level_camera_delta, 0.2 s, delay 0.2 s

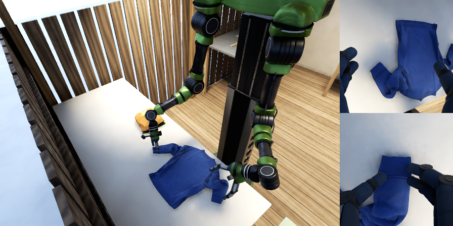R -155 1095 901, -3 100 -1, -31 0 95, 30, tips 0 -24 145, 12 24 147, -12 23 147. L 185 905 514, -61 79 4, -40 -35 84, 118, tips 0 68 145, 12 -67 147, -12 -68 147. Base. Camera 1134, -4 66 75, 100 5 0

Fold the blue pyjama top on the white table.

R498521499500500500501t500499500i500501500m500501500 L500500500500500500499t500499500i500500500m500501500 B500500500
